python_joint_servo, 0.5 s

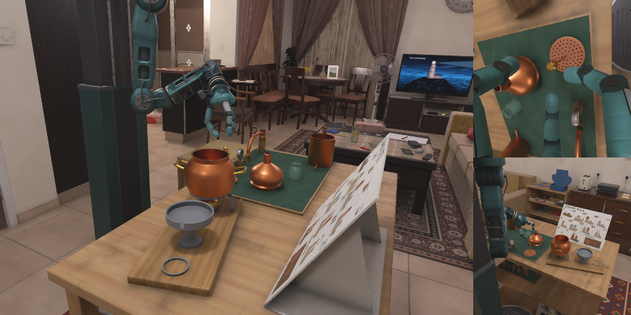R joints -38 -12 134 -60 -96 -122, 353 45 181, 28 -25 -93, -70 61 -38, 51, tips 0 -51 153, 22 13 152, -22 13 152. Torso joints 717. Base. Camera 859 -862 453, -42 84 -33, 89 46 4
arm.servo_j([-0.671, -0.215, 2.340, -1.053, -1.684, -2.127])
arm.gripper.move(0.051)
arm.move_thumb(0.000, -0.051, 0.153)
arm.move_index(0.022, 0.013, 0.152)
arm.move_middle(-0.022, 0.013, 0.152)
torso.move(0.717)
base.move(0.000, 0.000, 0.000)

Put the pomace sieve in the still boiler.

arm.servo_j([-0.663, -0.217, 2.332, -1.046, -1.673, -2.124])
arm.gripper.move(0.036)
arm.move_thumb(0.000, -0.027, 0.153)
arm.move_index(0.021, 0.012, 0.152)
arm.move_middle(-0.021, 0.012, 0.152)
